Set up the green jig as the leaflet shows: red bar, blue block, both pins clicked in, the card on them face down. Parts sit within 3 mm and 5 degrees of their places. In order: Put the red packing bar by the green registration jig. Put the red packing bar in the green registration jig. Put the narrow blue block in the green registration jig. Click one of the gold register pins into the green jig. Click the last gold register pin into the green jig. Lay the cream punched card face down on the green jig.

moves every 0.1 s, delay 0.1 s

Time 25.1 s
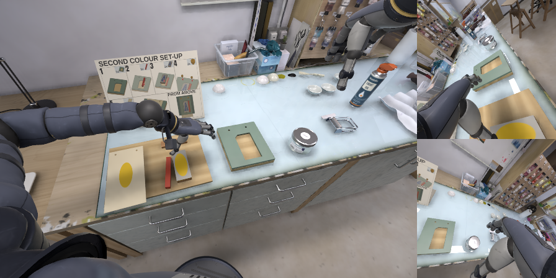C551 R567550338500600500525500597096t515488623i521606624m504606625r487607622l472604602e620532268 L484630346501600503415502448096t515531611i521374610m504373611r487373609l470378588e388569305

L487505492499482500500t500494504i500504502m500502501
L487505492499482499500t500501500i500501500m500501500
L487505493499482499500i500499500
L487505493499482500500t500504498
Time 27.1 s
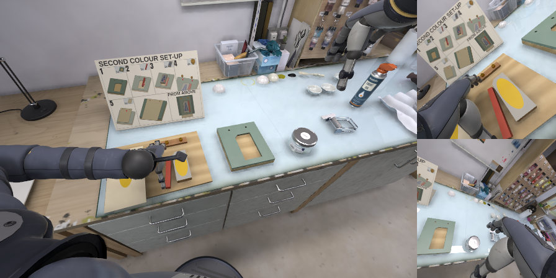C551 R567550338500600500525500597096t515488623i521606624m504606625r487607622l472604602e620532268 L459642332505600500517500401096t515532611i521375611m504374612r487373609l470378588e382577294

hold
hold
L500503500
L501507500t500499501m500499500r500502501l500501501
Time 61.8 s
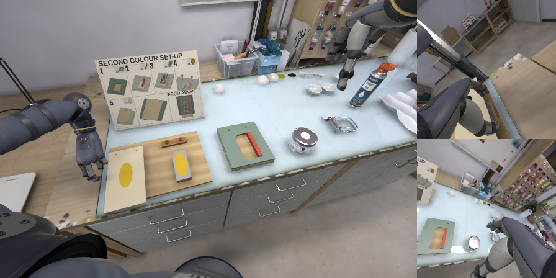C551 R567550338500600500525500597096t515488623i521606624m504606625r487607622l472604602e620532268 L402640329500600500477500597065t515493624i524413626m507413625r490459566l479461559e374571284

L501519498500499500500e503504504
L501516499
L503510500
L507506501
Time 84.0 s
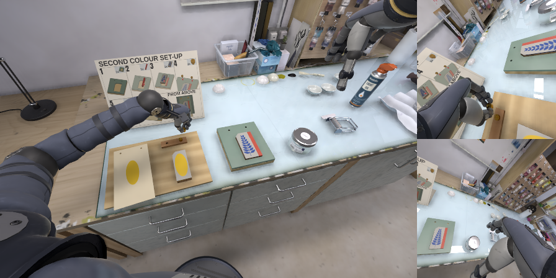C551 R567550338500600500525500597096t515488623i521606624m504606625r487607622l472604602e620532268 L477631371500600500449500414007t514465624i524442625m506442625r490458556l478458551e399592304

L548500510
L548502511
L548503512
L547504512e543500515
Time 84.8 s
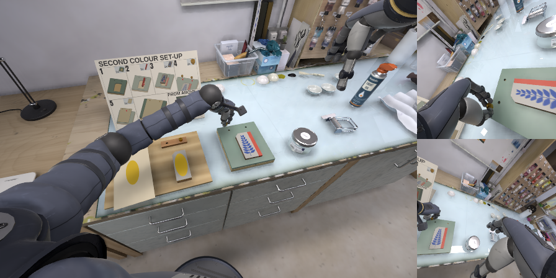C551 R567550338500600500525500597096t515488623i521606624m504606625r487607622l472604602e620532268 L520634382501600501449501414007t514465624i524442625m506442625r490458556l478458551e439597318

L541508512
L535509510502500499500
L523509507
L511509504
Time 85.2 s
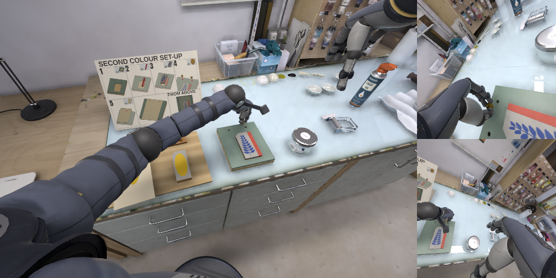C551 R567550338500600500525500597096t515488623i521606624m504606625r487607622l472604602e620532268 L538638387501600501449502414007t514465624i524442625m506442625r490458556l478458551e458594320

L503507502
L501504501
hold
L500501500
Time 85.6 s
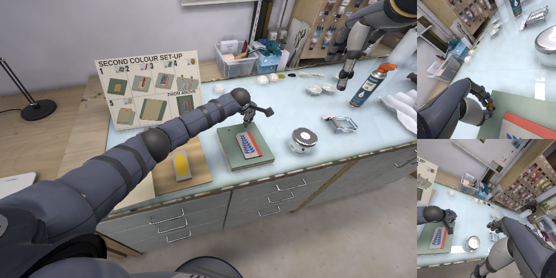C551 R567550338500600500525500597096t515488623i521606624m504606625r487607622l472604602e620532268 L542641388502600502449503414007t514465624i524442625m506442625r490458556l478458551e463593319

hold
L499500500
hold
hold
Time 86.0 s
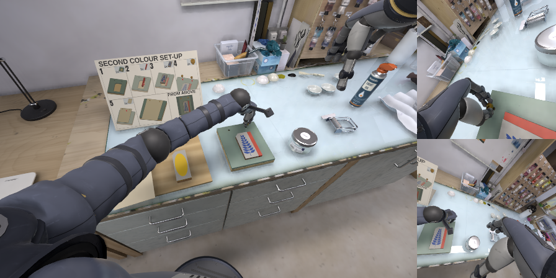C551 R567550338500600500525500597096t515488623i521606624m504606625r487607622l472604602e620532268 L541641388502600502449503414007t514465624i524442625m506442625r490458556l478458551e462594319

L499502499t503485495i498509497m500508497r500499500
L499504499500500501500t503484494m500508496
L499505500
L500505500m499508496
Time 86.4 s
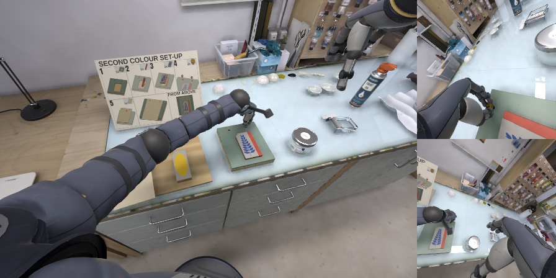C551 R567550338500600500525500597096t515488623i521606624m504606625r487607622l472604602e620532268 L541642388501600502449503414007t515465624i524442625m507442625r490457556l478458551e463594319

L500506499
L500507499499498500500
L500508500499491500500
L499509500500485500500
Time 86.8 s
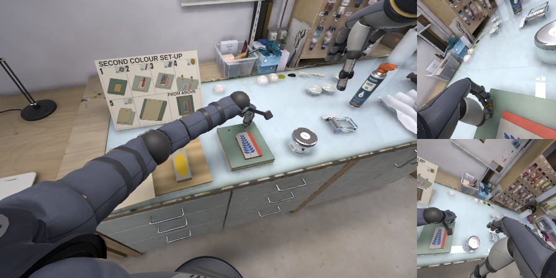C551 R567550338500600500525500597096t515488623i521606624m504606625r487607622l472604602e620532268 L541644388501600502452503412007t515465624i524442625m506443625r490457556l478458551e464594318

L499509499500482500500
L499508500499480501500
L499508500499480501500e516497497
L499508500499482501500e513494499
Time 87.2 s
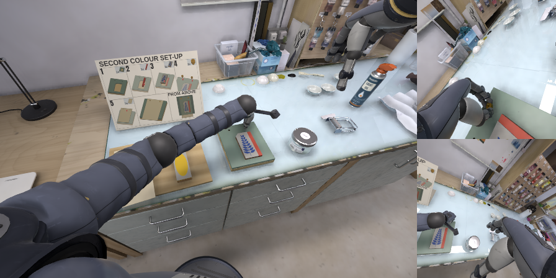C551 R567550338500600500525500597096t515488623i521606624m504606625r487607622l472604602e620533268 L541645389501600503477503403007t515464624i524442625m506443625r490457556l478458551e470594317

L499507500499488501500e509493501
L499505500e503496501
L499504500e500499500
Le499500500
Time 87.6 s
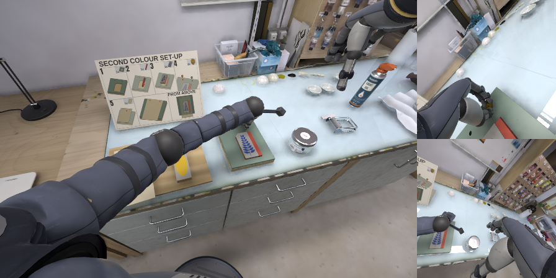C551 R567550338500600500525500597096t515488623i521606624m504606625r487607622l472604602e620533268 L541645389500600503491503400007t515464624i524442625m506443625r490457556l478458551e472592317

hold
hold
L499502500t501488497i499508498m500506498
L499499499t500496499i500503499m500502499
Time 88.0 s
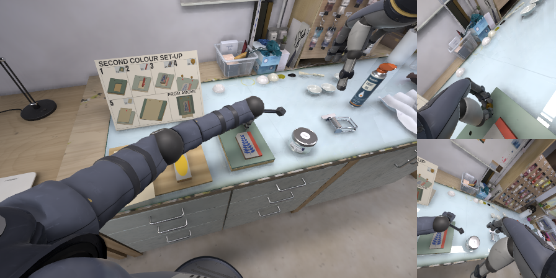C551 R567550338500600500525500597096t515488623i521606624m504606625r487607622l472604602e620532268 L541645388500600503491502400007t515464624i524442626m506443625r490457556l478458551e471592318

L499497499499500500500t500501500i500499500m500499500
L500495499t501498499i499503499m500501499r500503510l501503508
L500493499498500500500t501491497i498507498m500505498r500502508l501502507
L500492499t502484495i498510497m500508497r500501503l500501503
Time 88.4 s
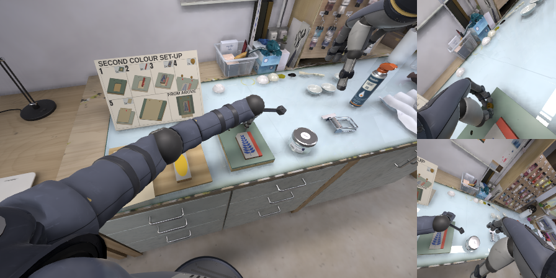C551 R567550338500600500525500597096t515488623i521606624m504606625r487607622l472604602e620532267 L541643388500600501491501400005t515463623i524443625m506443625r490460563l479461557e471591317

Lr500500497l500500498
Lt501494498i499505498m500503499r500500497l501499498
L500502500t500500501i500500501m499500500r500500497l501499498
L500504500500501500500t500499500i500501500m500501500r500499497l501499498
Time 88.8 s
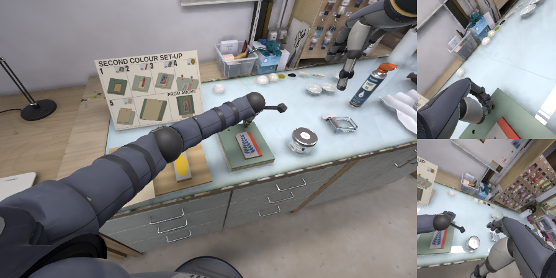C551 R567550338500600500525500597096t515488623i521606624m504606625r487607622l472604602e620532268 L541642388500600500491500400000t516455621i523448624m506447623r490459560l479460555e471591318

L499505500500508500500t499504503i501501501m500501502r500500506l500501505
L498506500500516500500t499509503i501501501
L498506501499519500500m500503501
L499507500499519500500t500497499m500501500r500500501l500500501
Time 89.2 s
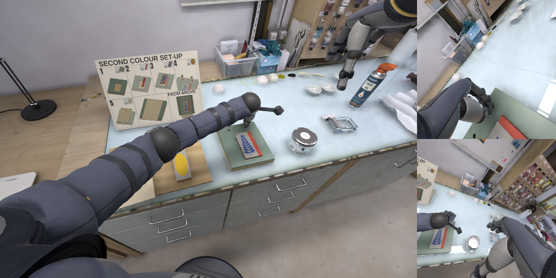C551 R567550338500600500525500597096t515488623i521606624m504606625r487607622l472604602e620532268 L541643388500600500472500404000t515462624i523451625m506449624r490460566l479461560e467592319

L498507500500519500500t501490497i499501499m500501499r500500497l500500498
L499507500499518501500r500500498
L499504499499511501500t501496499i500498500m500498500
L498499499t500502500i501495500m500495501r500500501l500500501
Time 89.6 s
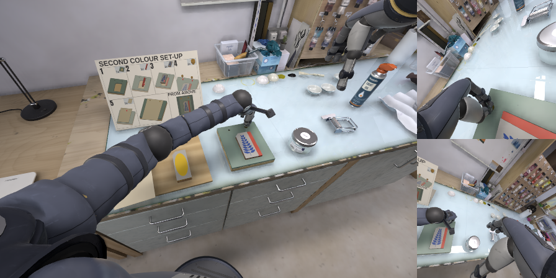C551 R567550338500600500525500597096t515488623i521606624m504606625r487607622l472604602e620532268 L541643388500600500450500413000t515457623i523449625m506450624r490460564l479461558e464592320

L499493500t500514501i501487501m500486501r500500502
L500487501t500508501i500493501m500494501
L499485500t500512501i500488501m500489501
L499487499t500508500i500492500
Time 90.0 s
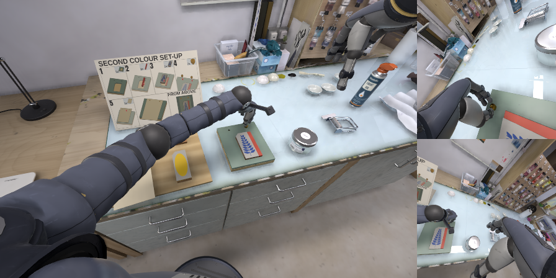C551 R567550338500600500525500597096t515488623i521606624m504606625r487607622l472604602e620532268 L541639388500600500450500414014t515468624i524439626m506439625r490460566l478461559e462591320

L500491500m500493500
L500496500t500503500
L501498500
hold
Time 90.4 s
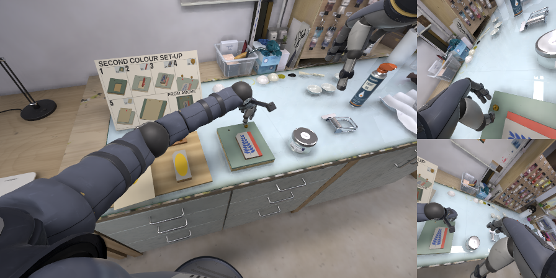C551 R567550338500600500525500597096t515488623i521606624m504606625r487607622l472604602e620532268 L541636388500600500450500414027t515474624i524432625m506432625r490460566l478461559e462590321

hold
hold
L492497498500503500500
L483494496500506500500e476501504
L470489493500509500500e462501504
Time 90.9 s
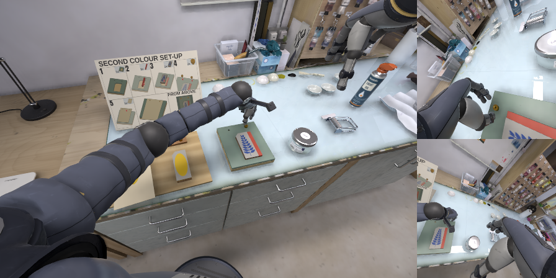C551 R567550338500600500525500597096t515488623i521606624m504606625r487607622l472604602e620532268 L539635387500600500447500415027t515474624i524432625m506432625r490460566l478461559e457590322

L460485491500512500500e452501502
L453484489499514499500
L450486487499515500500
L449489487500516500500
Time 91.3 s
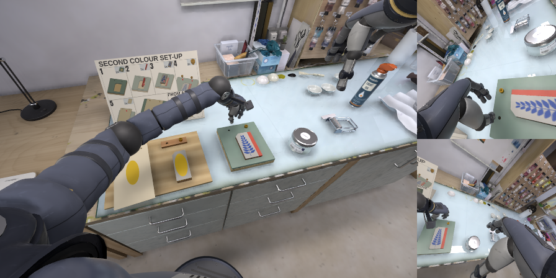C551 R567550338500600500525500597096t515488623i521606624m504606625r487607622l472604602e620533268 L521629383500600500432500427027t515474624i524432625m506432625r490460566l478461559e435591321

L449493488499517500500
L448497488499517500500
L448502488499516500500
L448507488499516500500
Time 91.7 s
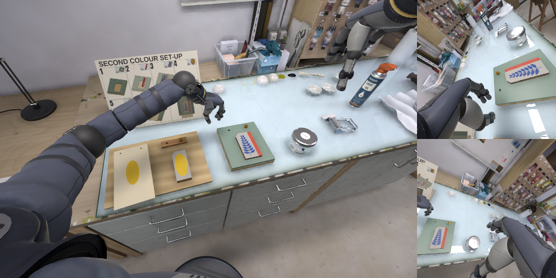C551 R567550338500600500525500597096t515488623i521606624m504606625r487607622l472604602e620533268 L498627377500600501416500446027t515474624i524432625m506432625r490460566l478461559e413589315

L449511488499516500500
L452514489499516500500
L456515490500514500500
L467514493500510500500
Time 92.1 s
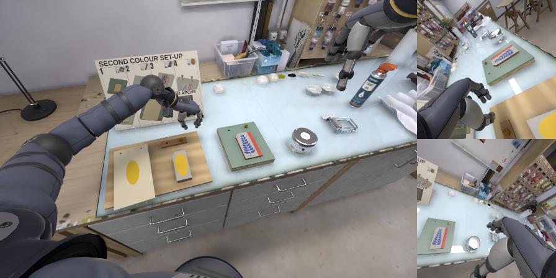C551 R567550338500600500525500597096t515488623i521606624m504606625r487607622l472604602e620533268 L477632372500600500405500467027t515474624i524432625m506432625r490460566l478461559e399588307

L480512495499506500500
L491509498499503500500
L497505500
L500502500
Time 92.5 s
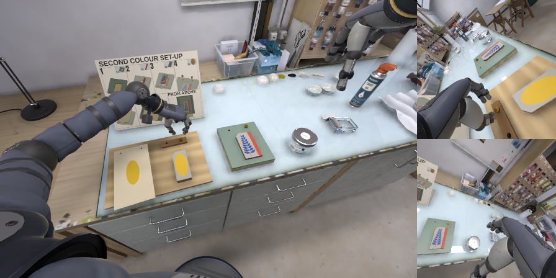C551 R567550338500600500525500597096t515488623i521606624m504606625r487607622l472604602e620533268 L469637370500600500403500475027t515474624i524432625m506432625r490460566l478461559e397589304

hold
hold
hold
L501504500t500498500i500501500
L501509501t500493499i500503499m500503499r500500499
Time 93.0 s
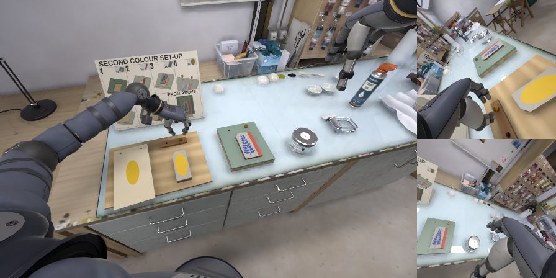C551 R567550338500600500525500597096t515488623i521606624m504606625r487607622l472604602e620533268 L469637370500600500403500475027t515474624i524432625m506432625r490460566l478461559e397589304

L501515501t500497500i500503500m500503500r500500501
L501518501t500497500m500502500r499500500e502503500
L500517500t501492498i499504499m500504499r500500498l500500498
L499513500t500499500i500501500m500501500r500501500l500500501
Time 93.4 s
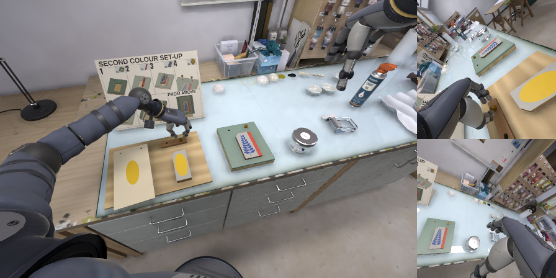C551 R567550338500600500525500597096t515488623i521606624m504606625r487607622l472604602e620532268 L469643370500600500403500475020t515470624i524435625m506434625r490460566l478461559e398590304

L500509499t500494498i500503499m500503499r500500499l501500499
L500505500t500502500i500499500m500499500r500500501l501500501
L500502500t500496499i500501499m500502499r500499499l500500499
Lt500496500i500501500m500502500r500499498l500500498
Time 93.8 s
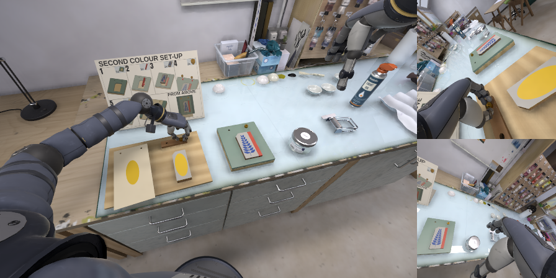C551 R567550338500600500525500597096t515488623i521606624m504606625r487607622l472604602e620532268 L469647371500600500403500475014t515466623i523437624m506437624r490460565l479461559e399592304

Lt500494499i500502500r500500497
Lt501494499i500503500m500502500r500500497l501499497
Lt500505501i500501501m500501501r500500503l500500503
Li500497501m500503501r500500504
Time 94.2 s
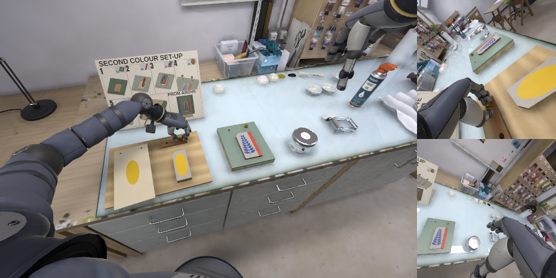C551 R567550338500600500525500597096t515488623i521606624m504606625r487607622l472604602e620532268 L469647370500600500403500475010t515464623i524438625m506439624r490460562l479461556e399592304

Lt500500501i500499500m500499500
Lt500492498i500502499m500502499r500500499l500500499
Lt501487496i499506498m500503498r500500497l501500497
L500501500t501487496i499506499m500505498
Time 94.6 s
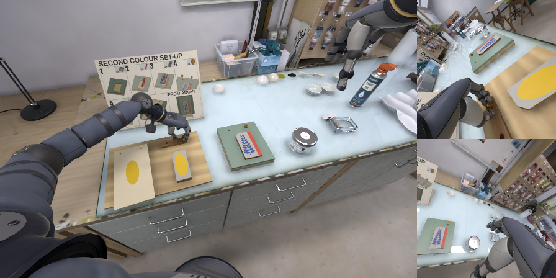C551 R567550338500600500525500597096t515488623i521606624m504606625r487607622l472604602e620532268 L469647370500600500403500475010t515465624i524439625m506440624r490460565l478461559e399592304

Lt501493498i499503499m500503499r500500497l501499497
Lr500500497
L501500500t501492498i500504499l500500498
L500499500r500500497l500500498
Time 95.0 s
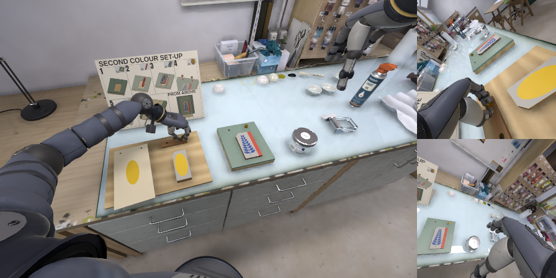C551 R567550338500600500525500597096t515488623i521606624m504606625r487607622l472604602e620532268 L469647371500600500403500475009t515464623i523439625m506440624r490460562l479460555e399592304

L500497500t501490497m500503499l500500498
L500494500m500504498r500499497l500499498
L500490500t500494498i499503499m500503499l500499498
L500483500r500499498
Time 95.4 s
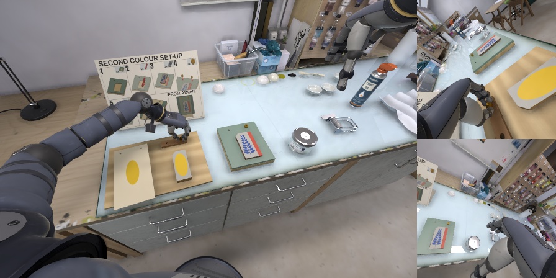C551 R567550338500600500525500597096t515488623i521606624m504606625r487607622l472604602e620532268 L469645370500600500403500475008t515463623i524439625m506440624r490459558l479460553e398591304

L500477500l500499499
L500474500t501493498i499505499m500504499r499499499l500499499
L500476500
L500484500
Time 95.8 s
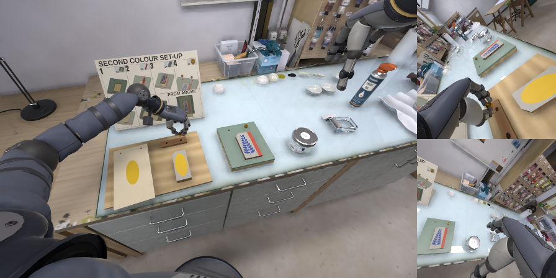C551 R567550338500600500525500597096t515488623i521606624m504606625r487607622l472604602e620532268 L469635371500600500403500475008t515463624i524439625m506440625r490458556l478458551e397587305

L501492500
hold
hold
hold
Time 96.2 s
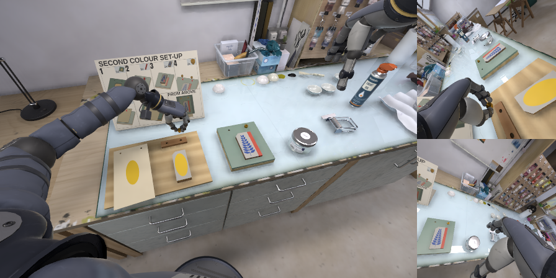C551 R567550338500600500525500597096t515488623i521606624m504606625r487607622l472604602e620532268 L469632371500600500403500475008t516464624i524440625m506441625r490458556l478458551e397586305

L505500501500498500500
L512499502500494499500
L521499504501490498500
L529500507501487498500
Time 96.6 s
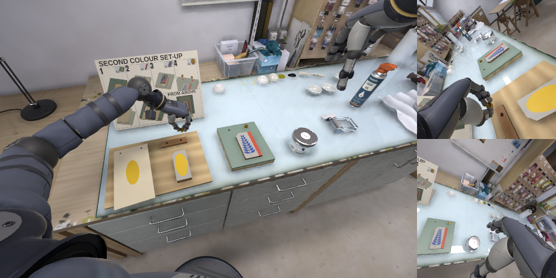C551 R567550338500600500525500597096t515488623i521606624m504606625r487607622l472604602e620532268 L474632372501600500406501467008t516464624i524440625m506441625r490458556l478458551e399588306

L534500508500485498500
L536500508500484498500
L537501508501484498500t500490497i499505498m500504498r500499499
L537502508502483498500t500489497i499506498m500505498
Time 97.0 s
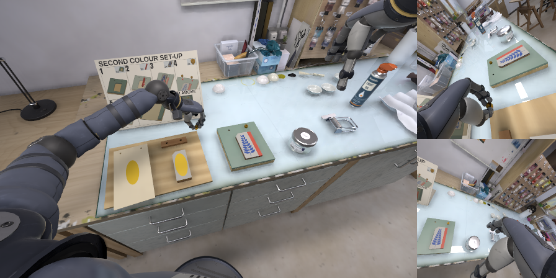C551 R567550338500600500525500597096t515488623i521606624m504606625r487607622l472604602e620532268 L490633375504600501416504445008t516464624i524440625m506441625r490458556l478458551e408591311

L538504508502483498500t501489496m500505497
L539505508501484498500
L539506509501483498500t501489496
L539507509502483498500
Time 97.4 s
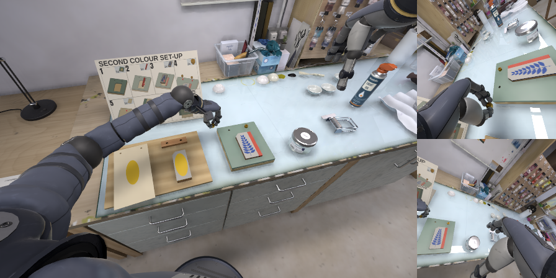C551 R567550338500600500525500597096t515488623i521606624m504606625r487607622l472604602e620532268 L505634379506600503431507428008t515463624i524440625m506441624r490457556l478458551e418595314

L536509508502485499500
L531510506501488499500
L520509504501492499500
L510509502501496500500
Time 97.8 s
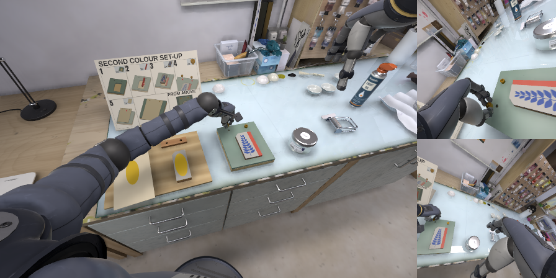C551 R567550338500600500525500597096t515488623i521606624m504606625r487607622l472604602e620532268 L520638382508600506447509416008t515463624i524440625m506441624r490457556l478458551e434600315

L503507501501498500500t501491497i499505498m500504498
L500504500t500494498i499504498m500503499
L499502500e499498501
L500501500i499504499
